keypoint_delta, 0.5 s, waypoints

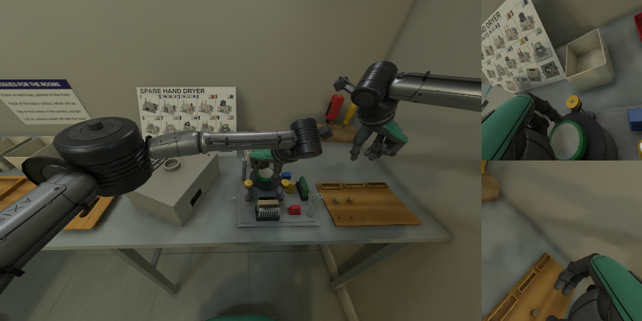R 346 286 350, 0 100 0, 98 0 19, 34, tips 15 22 124, 23 71 125, 7 72 126, -10 40 66, -21 39 60. L 83 368 360, -1 100 1, 53 1 -85, 33, tips 15 -15 124, 15 -83 125, 6 -45 63, -10 -43 56, -22 -42 51. Base. Camera 482, 0 66 75, 100 0 0

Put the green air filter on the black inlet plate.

R500500500496500499505500501t500500500i500500500m500500500r500500500l500500500 L500503499492500514508500488t502485498i500515498m500500500r500501499l501501500 B500500500
